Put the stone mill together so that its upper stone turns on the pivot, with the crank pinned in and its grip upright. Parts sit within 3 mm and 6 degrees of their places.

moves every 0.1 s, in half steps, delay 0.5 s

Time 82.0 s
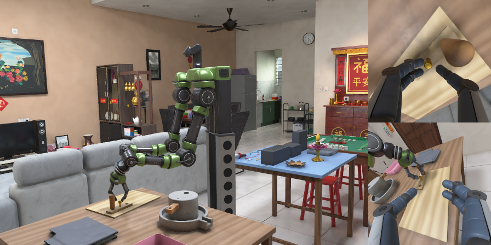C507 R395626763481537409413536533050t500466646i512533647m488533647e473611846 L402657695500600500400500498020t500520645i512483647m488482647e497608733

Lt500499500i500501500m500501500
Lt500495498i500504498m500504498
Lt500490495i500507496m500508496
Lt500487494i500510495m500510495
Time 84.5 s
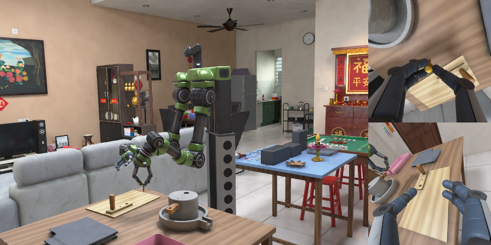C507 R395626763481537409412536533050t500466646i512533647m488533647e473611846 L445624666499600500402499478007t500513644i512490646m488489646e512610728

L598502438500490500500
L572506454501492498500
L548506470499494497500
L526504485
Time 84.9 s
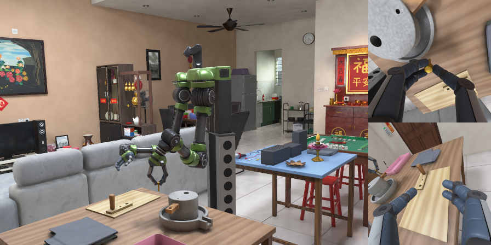C507 R395626763481537409412536533050t500466646i512533647m488533647e473611846 L467621652499600500405500470007t500513644i512490646m488489646e516610723

hold
L504498501
hold
hold
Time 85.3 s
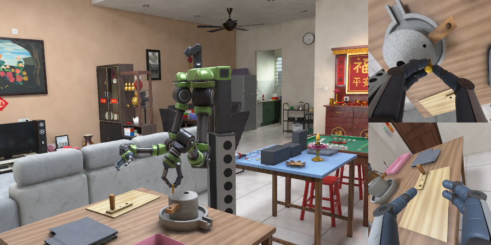C507 R395626763481537409412536533050t500466646i512533647m488533647e473611846 L483622641499600501406500465007t500513644i512490646m488489646e519609719

hold
hold
L501498504
hold
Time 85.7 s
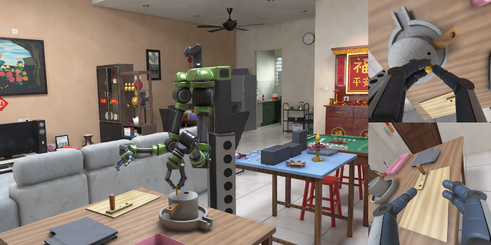C507 R395626763481537409412536533050t500466646i512533647m488533647e472611846 L485622640500600500407500464007t500513644i512490646m488489646e519609719

L501498504
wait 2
Lt500490496m500511495
L503498499
L503500497501500498500
L504502493503500497500
L505502491
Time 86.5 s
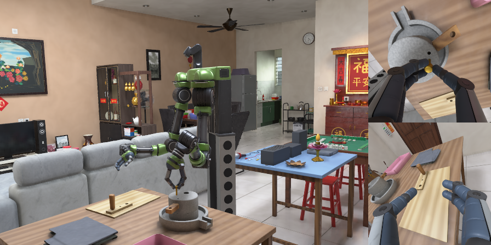C507 R395626763481537409412536533050t500466646i512533647m488533647e473611846 L484622640500600500407500464007t500513644i512490646m488489646e519609719

L506502489503500497500
L507504492501500496500
L507504492501500496500
L506506496501500496500
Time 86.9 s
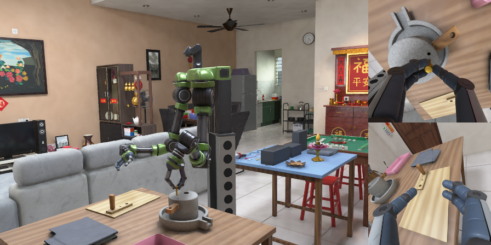C507 R395626763481537409412536533050t500466646i512533647m488533647e473611846 L485622639501600501407501464007t500513644i512490646m488489646e519609718

L503508499
L502510501
L501512503
L501512503
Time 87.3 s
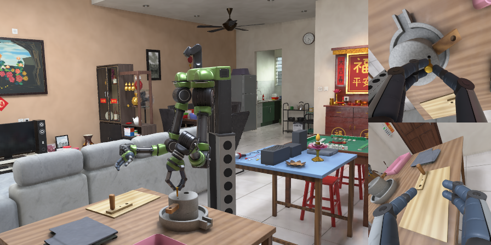C507 R395626763481537409412536533050t500466646i512533647m488533647e473611846 L486623637503600502407504464007t500513644i512490646m488489646e519608716

L501512503
L501512503
L501512503
L501512503
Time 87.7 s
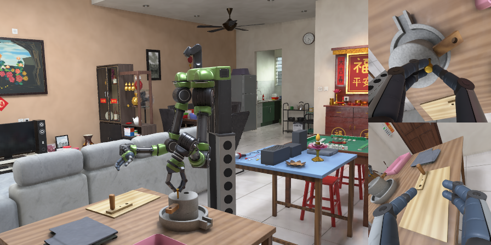C507 R395626763481537409412536533050t500466646i512533647m488533647e473611846 L486625637504600503407505464007t500513644i512490646m488489646e519608716

L501510503
L501510503
L501512503
L501512503
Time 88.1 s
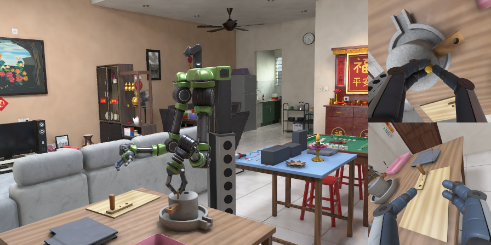C507 R395626763481537409412536533050t500466646i512533647m488533647e473611846 L486628637504600503407505464007t500513644i512490646m488489646e519608717

L501512503
L501510503
L501508503
L501504503
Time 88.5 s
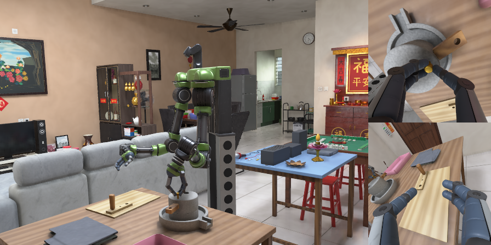C507 R395626763481537409412536533050t500466646i512533647m488533647e473611846 L486630637504600503407505464007t500513644i512490646m488489646e519609718

hold
hold
hold
L501496503t500495498i500505498m500505498
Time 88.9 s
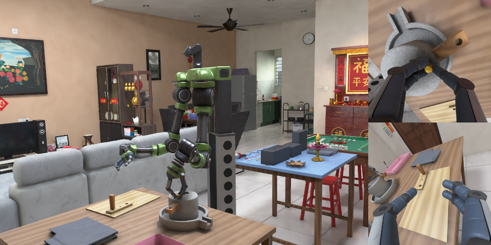C507 R395626763481537409412536533050t500466646i512533647m488533647e473611846 L486633637504600503407505464007t500513644i512490646m488489646e519609719

L501494503t500500501i500501500m500501500
L501492503t500501500i500498500m500499500
L499488504t500502500i500497500m500497500
L489480509500502500500t500503499i500496500m500496500
L473472517500504500500t500508500i500490500m500490500
L448470531499506502500t500516501i500481500m500483500
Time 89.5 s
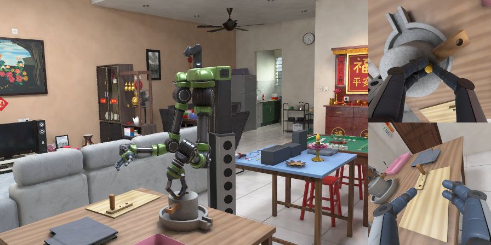C507 R395626763481537409412536533050t500466646i512533647m488533647e473611846 L486633637504600503407505464008t500514645i512490646m488489646e519609719

L420474545499510502500t500517501i500477499m500481500
L397486557499512502500i500484499
L382498564499514502500i500494500m500493500
L374506568499514502500t500503500i500501500
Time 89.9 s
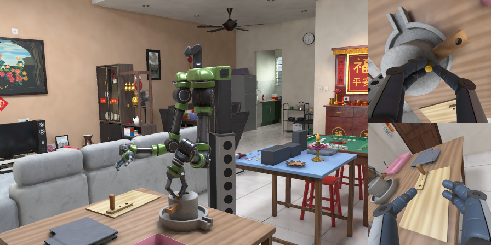C507 R395626763481537409412536533050t500466646i512533647m488533647e473611846 L485631637504600503407505465015t500517645i512485647m488485646e519609718

L374512570499514502500
L374514570499514504500
L372516569499514504500
L372518569499514504500
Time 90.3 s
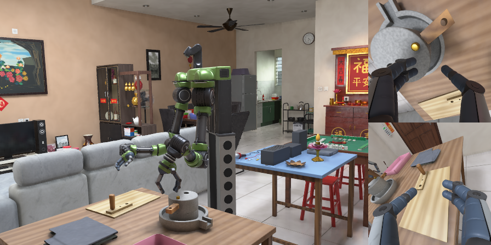C507 R395626763481537409413536533050t500466646i512533647m488533647e472611846 L470627644504600502405504470052t500534646i512463646m488467647e514609720

L372520569499514504500
L374520570499514504500
L374520568499514504500
L374520568499514504500
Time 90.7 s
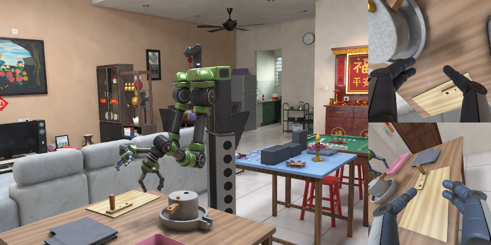C507 R395626763481537409413536533050t500466646i512533647m488533647e473611846 L448630656503600501402503478054t500536646i512464646m488465647e509609723

L375520566499514504500
L384520563499514502500
L400518555501512503500
L425512543
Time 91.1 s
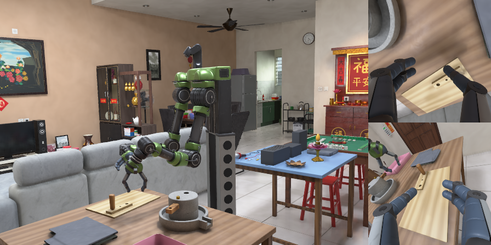C507 R395626763481537409413536533050t500466646i512533647m488533647e473611846 L425633668502600500401502487054t500536646i512465646m488465647e500607725

L451506528499506504500
L476502515
L491500508499502502500
hold
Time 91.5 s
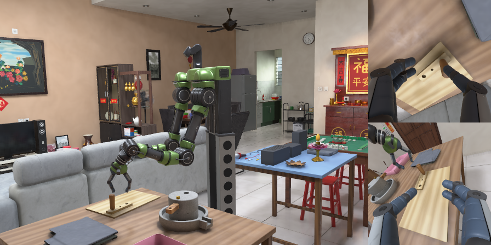C507 R395626763481537409413536533050t500466646i512533647m488533647e473611846 L403637679501600500400501495054t500536646i512465646m488465647e490603725

hold
hold
hold
hold
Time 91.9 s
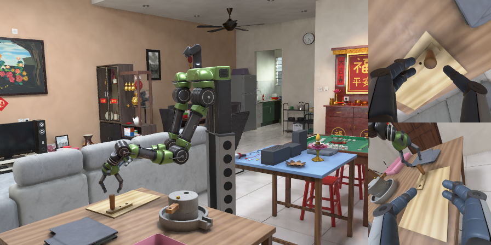C507 R395626763481537409413536533050t500466646i512533647m488533647e473611846 L395639684500600500400500499054t500536646i512465646m488465647e486602725

L504498499
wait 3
L500508500t500496500i500504500m500504500
L500518500t500495500i500505500m500505500
L500532500t500495500i500505500m500505500
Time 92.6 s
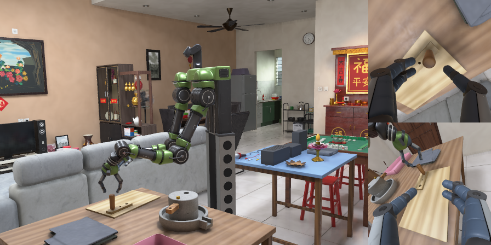C507 R395626763481537409412536533050t500466646i512533647m488533647e473611846 L395639684500600500400500499054t500536646i512465646m488465647e486602725

L502542501t500495500i500505500m500505500
L502550501t500495500i500505500m500505500
L501550503t500494500i500505500m500505500
L501542503t500494500i500505500m500505500
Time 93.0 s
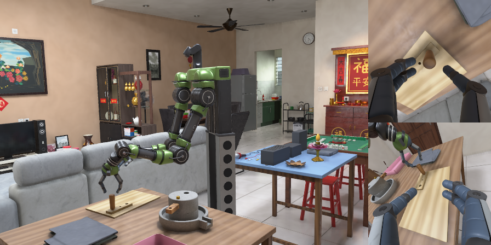C507 R395626763481537409412536533050t500466646i512533647m488533647e473611846 L395640683500600500400500499049t500533646i512467646m488468647e487602725

L501530503t500494500i500505500m500505500
L502516501t500494500i500505500m500505500
Lt500494500i500505500m500505500
L502500501500498500500t500494500i500505500m500505500
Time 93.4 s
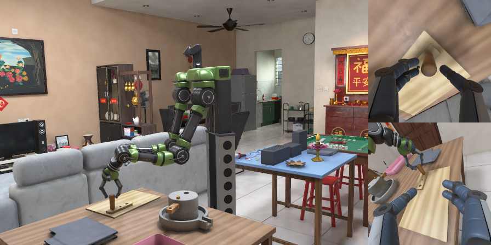C507 R395626763481537409412536533050t500466646i512533647m488533647e473611846 L395649683500600500400500499037t500527646i512473646m488474647e487602725

Lt500500499i500505500m500501500
Lt500496499i500501500m500503499
Lt500491497i500504499m500507498
Lt500486495i500507497m500510497
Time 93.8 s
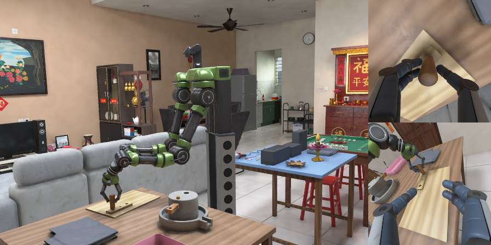C507 R395626763481537409412536533050t500466646i512533647m488533647e473611846 L395653683500600500400500499024t500520646i512479646m488479647e488603726

Lt500486494i500510496m500511496
L502494501m500512496
L502488501
L504474501t500488496i500510497
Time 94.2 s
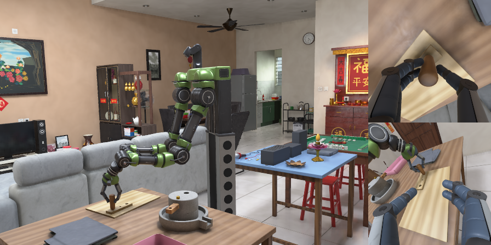C507 R395626763481537409412536533050t500466646i512533647m488533647e473611846 L395653683500600500400500498022t500519646i512480647m488479647e488602726

L506460500
L515442492
L528426480500498500500
L550416464500496500500
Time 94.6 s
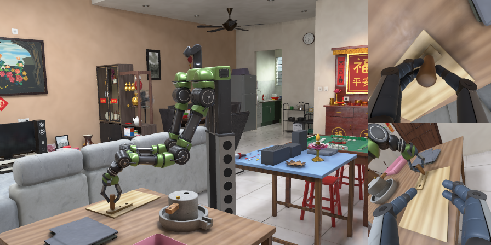C507 R395626763481537409412536533050t500466646i512533647m488533647e473611846 L395652683500600500400500498021t500517645i512480646m488479647e488603726

L571414450500494500500
L591422435500494500500
L604432427500494500500
L610444421500494500500
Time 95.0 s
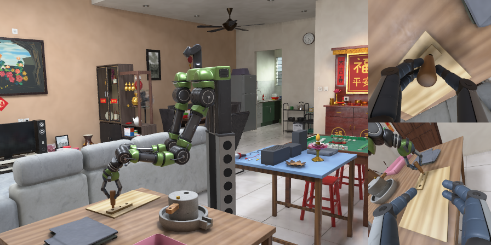C507 R395626763481537409412536533050t500466646i512533647m488533647e473611846 L397644682500600500400500498021t500518645i512480646m488480647e488603725

L616452416500494500500
L619462415501494498500
L619466415501494498500
L619472415501494498500
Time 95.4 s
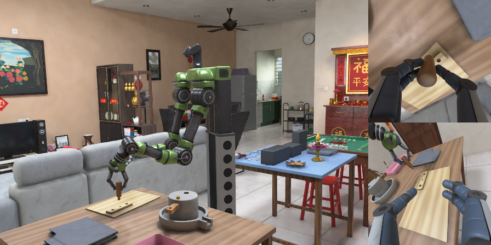C507 R395626763481537409412536532050t500466646i512533647m488533647e473611846 L411630672499600500400499494021t500518645i512480646m488480647e493604722

L619474415500492500500
L619480413500492500500
L619484413
L621488414498494499500
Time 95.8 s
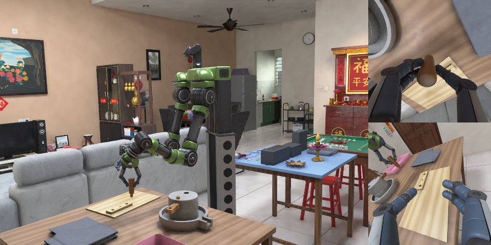C507 R395626763481537409412536533050t500466646i512533647m488533647e473611846 L431623657499600500400499490021t500518645i512480646m488480647e500605717

L619494415498494499500
L610500423498494499500
L596506433501494498500
L573510452
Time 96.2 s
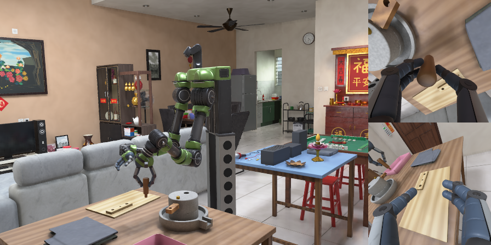C507 R395626763481537409412536533050t500466646i512533647m488533647e473611846 L451619641499600500401499486021t500518645i512480646m488480647e506604710

L548508470
L524506485498498499500
L510500495
hold
